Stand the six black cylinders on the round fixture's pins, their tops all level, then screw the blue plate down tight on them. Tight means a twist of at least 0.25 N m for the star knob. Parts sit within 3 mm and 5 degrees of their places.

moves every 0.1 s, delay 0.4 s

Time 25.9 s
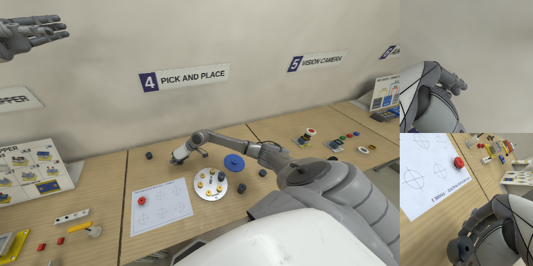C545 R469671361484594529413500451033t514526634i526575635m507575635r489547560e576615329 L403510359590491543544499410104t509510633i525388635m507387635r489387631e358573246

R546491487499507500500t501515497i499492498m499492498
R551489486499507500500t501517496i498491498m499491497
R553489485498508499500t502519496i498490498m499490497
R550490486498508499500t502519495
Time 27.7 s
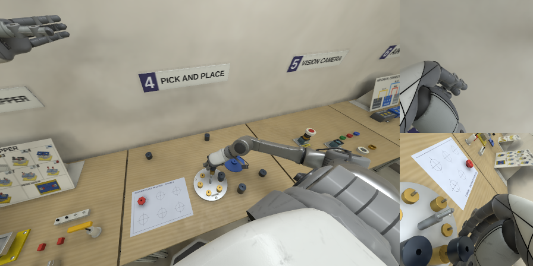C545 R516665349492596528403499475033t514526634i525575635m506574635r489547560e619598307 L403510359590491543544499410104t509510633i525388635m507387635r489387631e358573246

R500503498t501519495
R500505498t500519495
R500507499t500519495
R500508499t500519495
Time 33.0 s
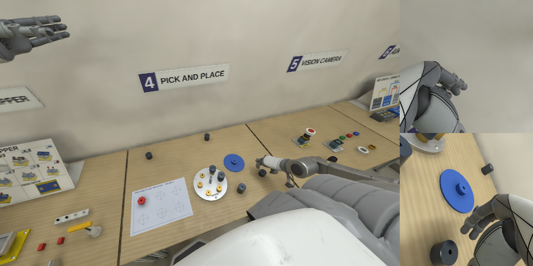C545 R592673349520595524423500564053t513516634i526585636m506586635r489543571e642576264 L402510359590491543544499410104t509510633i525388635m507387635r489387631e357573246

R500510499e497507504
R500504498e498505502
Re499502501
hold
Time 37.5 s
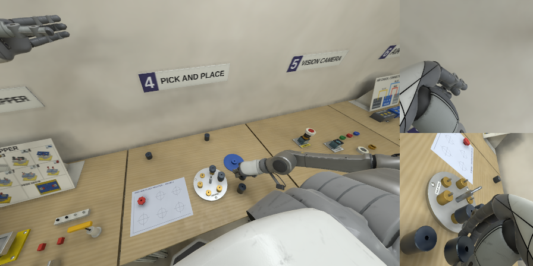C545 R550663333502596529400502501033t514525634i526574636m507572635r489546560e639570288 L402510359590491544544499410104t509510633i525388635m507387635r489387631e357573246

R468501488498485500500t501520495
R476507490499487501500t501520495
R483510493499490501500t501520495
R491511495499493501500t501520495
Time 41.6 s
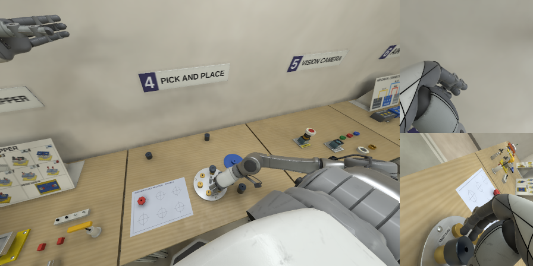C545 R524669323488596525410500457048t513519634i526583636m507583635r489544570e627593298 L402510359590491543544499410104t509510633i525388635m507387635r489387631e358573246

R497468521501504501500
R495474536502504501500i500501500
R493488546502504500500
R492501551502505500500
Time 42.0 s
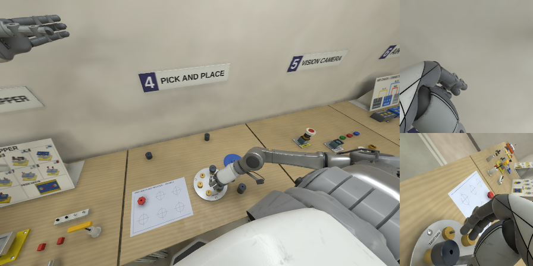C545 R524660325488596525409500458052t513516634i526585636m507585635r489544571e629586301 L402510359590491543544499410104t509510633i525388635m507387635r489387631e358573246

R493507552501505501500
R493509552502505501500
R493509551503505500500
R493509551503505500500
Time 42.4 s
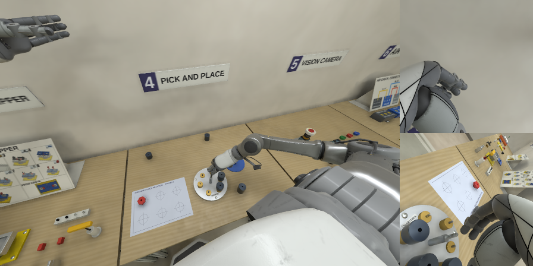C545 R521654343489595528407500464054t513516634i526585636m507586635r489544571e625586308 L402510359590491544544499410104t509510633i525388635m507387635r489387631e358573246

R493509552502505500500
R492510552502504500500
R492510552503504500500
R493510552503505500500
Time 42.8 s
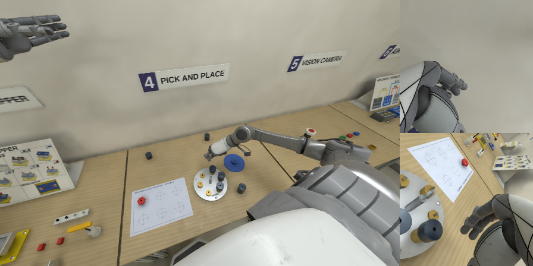C545 R518658365491595530404500471054t513516634i526586636m507586635r489544571e616594315 L403510359590491544544499410104t509510633i525388635m507387635r489387631e358573246

R493509552503505500500
R493509551503505500500
R493509548503505500500
R493508544503505500500
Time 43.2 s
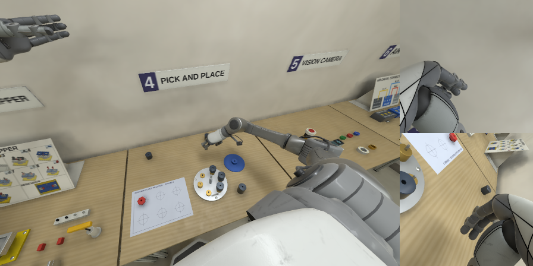C545 R515662388492594533403500477054t513516634i526586636m507586635r489544571e604600323 L403510359590491544544499410104t509510633i525388635m507387635r489387631e358573246

R494507538502504500500
R496505531502503500500
R497504522502502499500
R498502515502502499500
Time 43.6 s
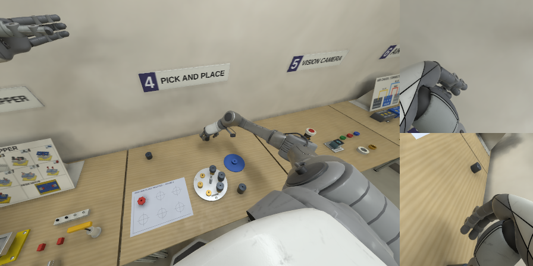C545 R512666409493593535401500483054t513516634i526586636m507586635r489544571e590604331 L403510359590491544544499410104t509510633i525388635m507387635r489387631e358573245

R499501507
hold
hold
hold
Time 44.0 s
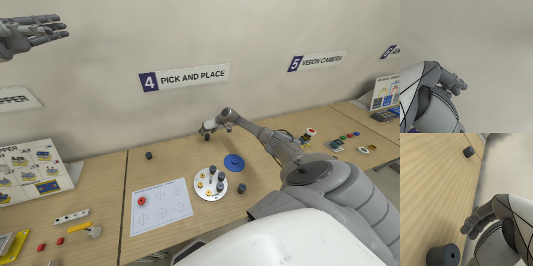C545 R511668420495593537401500486054t513516634i526586636m507586635r489544571e581604336 L403510359590491544544499410104t509510633i525388635m507387635r489387631e358573245

R500504499t500502500i500499500m500499500
R500510499t500507499i500496499m500497499r500500499
R500517498t500502500i500499500m500499500r500500501
R500519498i500499500m500499500r500500501
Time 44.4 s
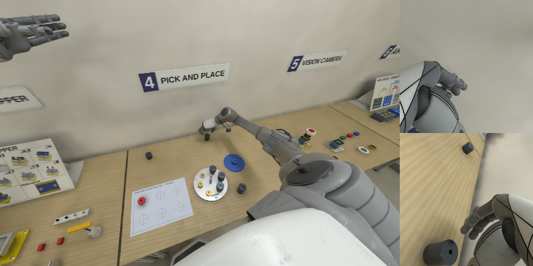C545 R511669420495593537401500487054t513516634i526586636m507586635r489544571e580604336 L403510359590491543544499410104t509510633i525388635m507387635r489387631e358573245

R500516498i500501500
R500509499
R500504498
hold
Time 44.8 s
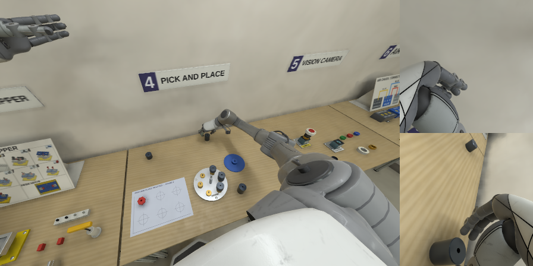C545 R511675420495593537401500486049t513519634i526584635m507584635r489544572e577607336 L403510359590491544544499410104t509510633i525388635m507387635r489387631e358573245

hold
hold
hold
Rt500502500i500499500m500498500
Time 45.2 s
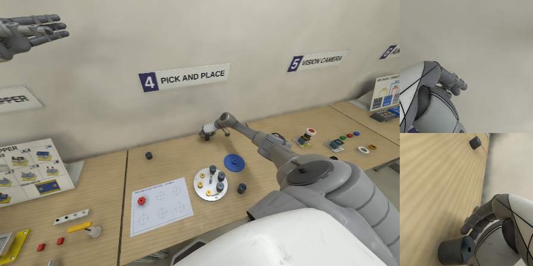C545 R511678420495593537401500487049t513518634i526584635m507584635r489544572e576608335 L403510359590491543544499410104t509510633i525388635m507387635r489387631e358573245

Rt501505500i500495500m500495500
hold
Rt501504500i500495500m500495500
Rt501504500i500496500m500495500
Ri500496500m500495500
Rt500501500i500496500m500495500
Rt500503500i500499500m500499500
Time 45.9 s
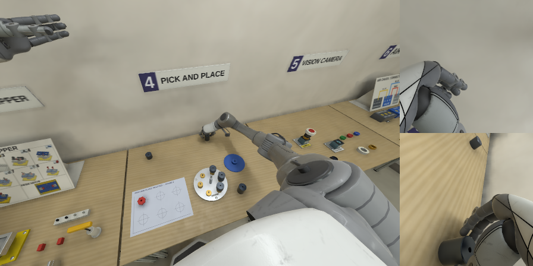C545 R511678420495593537401500487041t514522634i526579635m507579635r489544572e576608335 L403510359590491543544499410104t509510633i525388635m507387635r489387631e358573245

Rt501511498i499497499m500496498r500500497
Rt502520495i499494498m499493497
Rt502521495i499491498m499491497r500500497
Rt502520495i499490498m499490497r500500497
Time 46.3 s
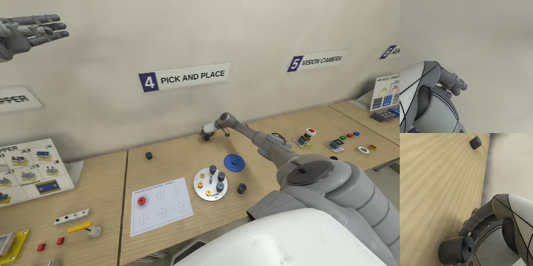C545 R511678420495593537401500487036t514523634i526576635m507575636r489544572e576608335 L403510359590491543544499410104t509510633i525388635m507387635r489387631e358573245

R500498499t501519495r500500497
R500496499t501519495m500490497r500500497
R500494499t501519495i499490498r500501497
R500488499t501519495r500501497
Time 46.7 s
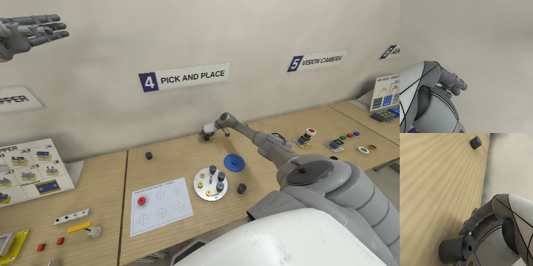C545 R511678420495593537401500487033t515526634i526576635m506575635r489544568e576608335 L403510359590491543544499410104t509510633i525388635m507387635r489387631e358573245

R500482498t501519495r500501497
R500477498t501519495r500501497
R500476499t501519495
R500480499t501519495r500501498
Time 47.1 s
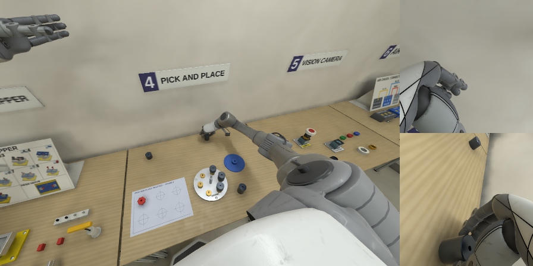C545 R511676420495593537401500487033t515526634i526576635m506574635r489545564e577607335 L403510359590491543544499410104t509510633i525388635m507387635r489387631e358573245

R500484499t501519495r500501499
Rt501519495
Rt501519495
R500498498t501519495
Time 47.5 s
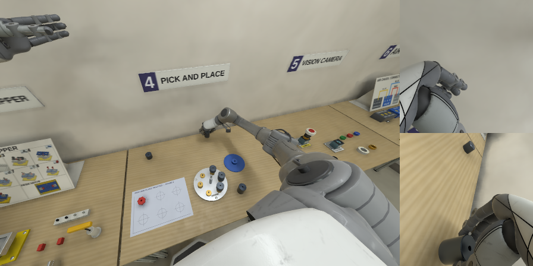C545 R511667420496593537401501487033t515526634i526576635m507574635r489546561e581603337 L403510359590491543544499410104t509510633i525388635m507387635r489387631e358573245

Rt501519495
R500498497t500519495
R500497492500499500500t500519495
R500495484500497500500t500519495
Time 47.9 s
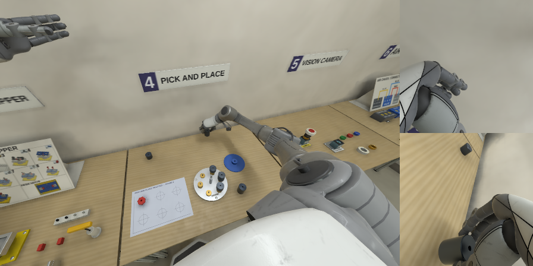C545 R511666420495593537401500487033t515526634i526576635m507574635r489546560e582602337 L403510359590491543544499410104t509510633i525388635m507387635r489387631e358573245

R500493474500495500500t500519495
R500491465500494500500t500519495
R500489456500492500500t500519495e524501484
R500488449500491501500t500519495
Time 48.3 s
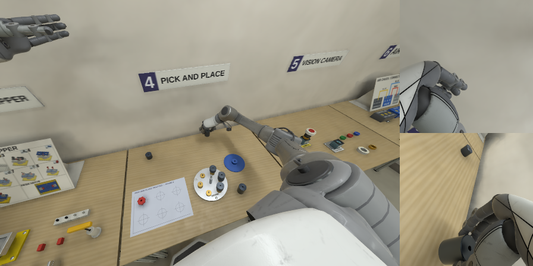C545 R511665417495593537401500485033t515526634i526576635m507574635r489546560e584602336 L403510359590491543544499410104t509510633i525388635m507387635r489387631e358573245

R500488445499490501500t500519495
R500487446499490500500t500519495
R500487446499490500500t500519495
R499487446499490500500t500519495
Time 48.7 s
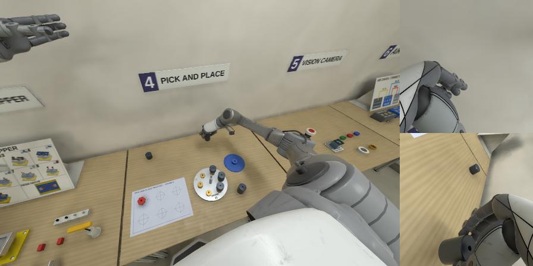C545 R511661400491592537403500475033t515526634i526576635m507574635r489546560e596601329 L403510359590491543544499410104t509510633i525388635m507387635r489387631e358573245

R499488446499490500500t500519495
R500488446499490500500t500519495
R500487445499490500500t500519495
R500487445499490500500t500519495
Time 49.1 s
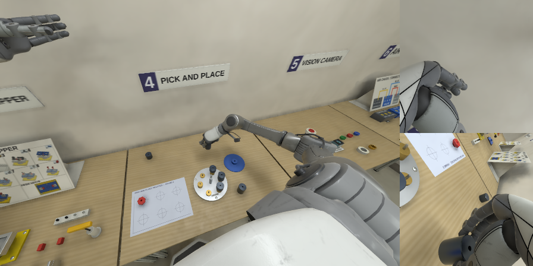C545 R510656375485593535408501460033t515526634i526576635m507574635r489546560e607597322 L403510359590491543544499410104t509510633i525388635m507387635r489387631e358573246

R499487446498490500500t500519495
R499488446498490500500t500519495
R499488446499490500500t499519495
R500490446499490500500t499519495
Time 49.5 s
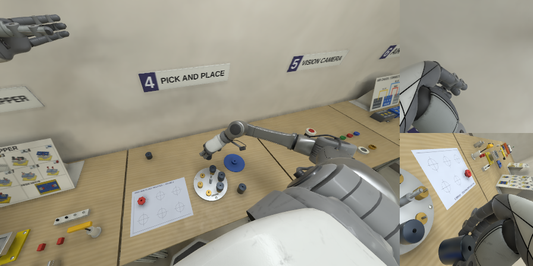C545 R510651356482593533414501449033t515526634i526576635m507574635r489546560e615592317 L403510359590491543543499410104t509510633i525388635m507387635r489387631e358573246

R500499447499490500500t499519495
R500511451499490500500t499519495
R500524466499491500500t499519495
R500533481499492500500t499519495
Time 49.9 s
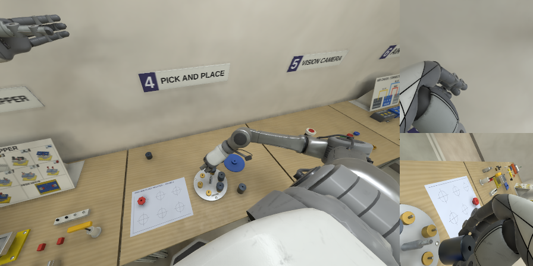C545 R510647331477593529423501436033t515526634i526576635m507574635r489546560e620588314 L403510359590491543544499410104t509510633i525388635m507387635r489387631e358573246

R500534492499493500500t499519495
R500528497499495500500t499519495
R501519499500496500500t499519495
R501511499t499519495i498490498
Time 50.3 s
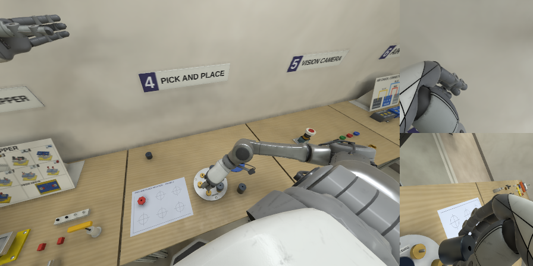C545 R510656319474593526430500428033t515526634i526576635m507574635r489546560e620594310 L402510359590491543544499410104t509510633i525388635m507387635r489387631e358573246

R500505498t499519495
Rt499519495
Rt499519495
Rt499519495
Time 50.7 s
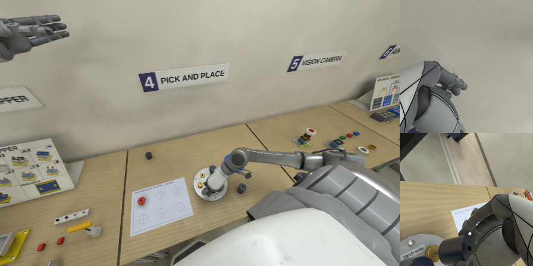C545 R510665319472593523435500424033t515526634i526576635m507574635r489546560e618599308 L403510359590491543544499410104t509510633i525388635m507387635r489387631e358573246

Rt499519495
R500502500500500499500t498519495
R499505500499500498500t498519495
R499505500t498519495
R500503499t498519495
R501504499t498519495
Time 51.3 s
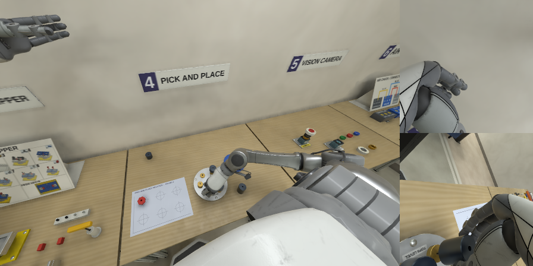C545 R510666319473593523435500424033t515526634i525576635m506574635r489546560e618599308 L402510359590491543544499410104t509510633i525388635m507387635r489387631e358573246

R501506498t498519495
R500507499t498519495
R500507499t498519495
R500505499t498519495
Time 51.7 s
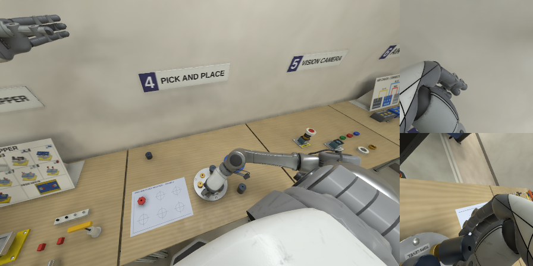C545 R510669319474594523435500424033t515526634i525576635m506574635r489546560e617601308 L403510359590491543544499410104t509510633i525388635m507387635r489387631e358573246

R500504499t498519495
Rt497519495
Rt497519495
Rt497519495
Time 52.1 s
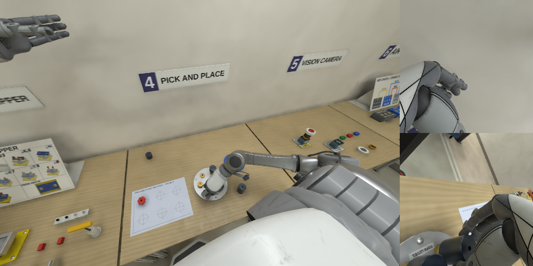C545 R510671319474594522435500424033t515526634i525576635m506574635r489546560e616602307 L402510359590491543544499410104t509510633i525388635m507387635r489387631e358573246

Rt497519495
Rt498514497i499492498m500493498
Rt499505499i500497499m500498499
Rt500499500i500501500m500501500
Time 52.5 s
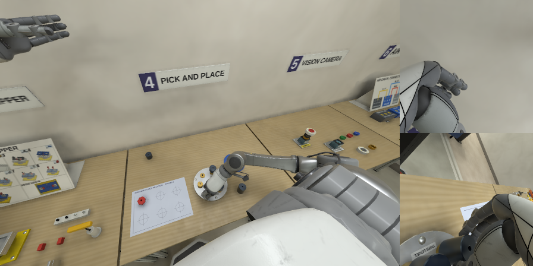C545 R510672319474594522435500424033t515526634i525576635m506574635r489546560e616603307 L402510359590491543544499410104t509510633i525388635m507387635r489387631e358573246

hold
Ri500501500m500501500
Rt500499500i500501500
Rt500497500i500503500m500503500
Rt499494500i500506500m500507500r500499503
Rt499496500i500504500m500506500r500499506
Rr500499506
Rr500499506
R500495499r500499505
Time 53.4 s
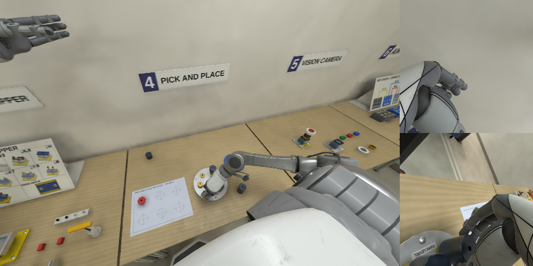C545 R510672319474594523435500424040t514522634i525579635m506578635r489546560e616603307 L402510359590491543544499410104t509510633i525388635m507387635r489387631e358573246

R500491499r500499504
R500485499r500499502
R501481499t500498500i500502500m500501500
R509480499500505500500t500497500i500503500m500503500
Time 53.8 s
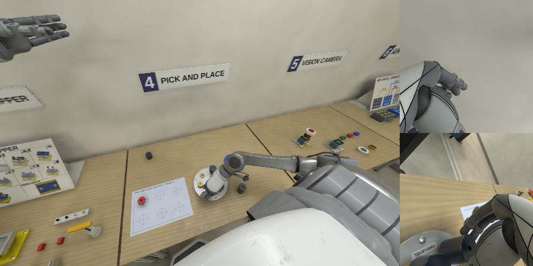C545 R510672319474594523435500424048t513519634i525583635m506583635r489544569e616602307 L402510359590491543544499410104t509510633i525388635m507387635r489387631e358573246

R518483500499510500500
R530487501499515500500
R539491502499518499500
R543495503499519499500e529467471
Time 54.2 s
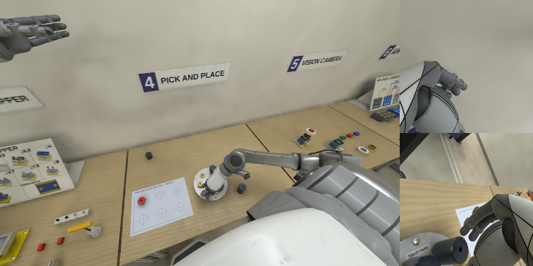C545 R511666319474594523434500425049t513518634i525584635m506584635r489543571e619598308 L402510359590491543544499410104t509510633i525388635m507387635r489387631e358573246

R543497503499519499500
R544497503500519499500
R543498503500520499500
R541500503500519499500
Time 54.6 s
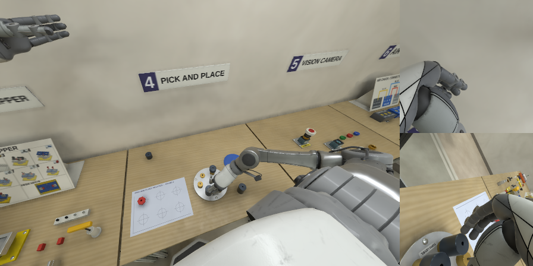C545 R524661320481595526419500441053t513516634i525585635m507586635r489543571e630584299 L403510359590491543544499410104t509510633i525388635m507387635r489387631e358573246

R538504503500517499500
R530509502500514499500
R522513501500512499500
R513513500500509500500
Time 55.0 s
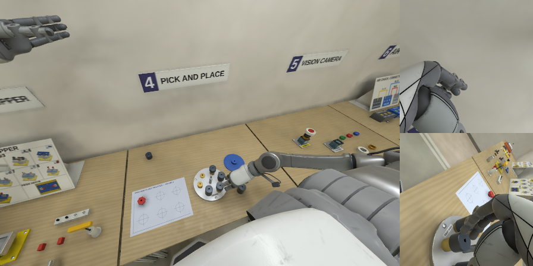C545 R542660322489595528406500466053t513516634i525585635m506586635r489543571e639571287 L402510359590491543544499410104t509510633i525388635m507387635r489387631e358573246

R506512499500507500500
R502507499
hold
hold
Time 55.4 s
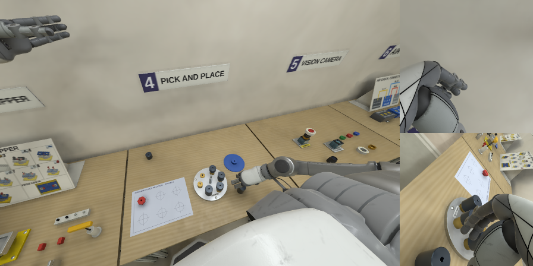C545 R554665324496596529401500486053t513516634i525585635m506586635r489543571e641570278 L402510359590491543544499410104t509510633i525388635m507387635r489387631e357573246

hold
R500504499t500502500i500499500m500499500
R500510499t500507500i500497500m500497500r500500499
R500517499t500501500i500499500m500499500r500500501
